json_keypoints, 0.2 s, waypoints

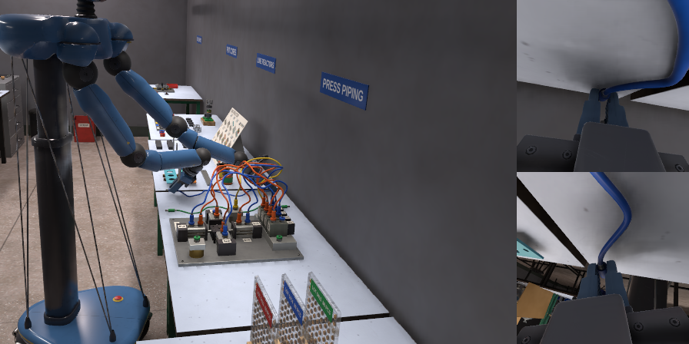R 332 170 835, -59 25 -77, 11 -92 -39, 12. L 782 312 818, 74 21 -64, -28 96 -1, 12. Base. Camera 693 -1878 1559, 1 96 -29, 100 1 7
{"right": {"points": [402.5, 139.9, 927.1, 330.0, 185.0, 841.2, 333.4, 155.7, 828.9]}, "left": {"points": [693.2, 287.1, 895.4, 777.3, 327.8, 818.4, 786.2, 297.2, 818.6]}, "base": [0.0, 0.0, 0.000]}

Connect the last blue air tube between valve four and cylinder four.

{"right": {"points": [405.5, 138.6, 929.4, 333.9, 179.6, 841.6, 335.9, 161.3, 833.8]}, "left": {"points": [691.6, 287.0, 899.1, 777.1, 322.0, 821.9, 782.9, 302.9, 822.2]}, "base": [0.1, -0.1, 0.000]}
